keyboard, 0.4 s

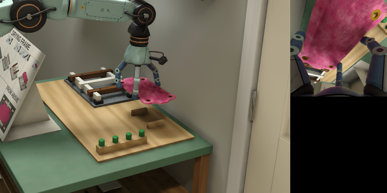R -17 602 1479, -6 100 -4, -84 -8 -54, 127, tips 0 -91 140, 57 36 147, -47 31 147. Base. Camera 732, 1 39 92, 100 -3 0

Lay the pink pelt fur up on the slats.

> x15 B 0 6 0.0
